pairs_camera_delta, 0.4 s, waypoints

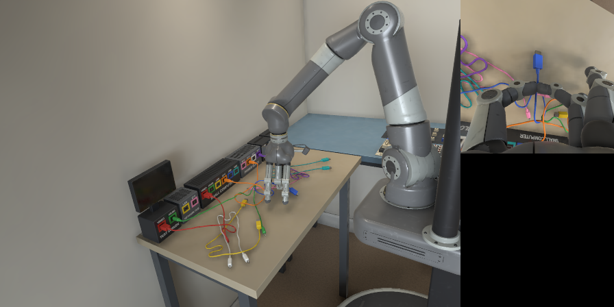R 189 117 1223, 11 93 35, -33 37 -87, 0, tips 0 -11 158, 30 99 175, 0 7 160, -30 99 174. Base. Camera 653, -13 -91 -40

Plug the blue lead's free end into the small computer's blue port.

position x=+13 y=+20 z=+3 rotation rx=+0.0 ry=-0.5 rz=-0.2 thumb thumb_x=+0 thumb_y=+9 thumb_z=-6 index index_x=+0 index_y=-1 index_z=+1 middle middle_x=+0 middle_y=-14 middle_z=-9 ring ring_x=+0 ring_y=-4 ring_z=+2 | base forward=+0 left=+0 turn_left=+0.0
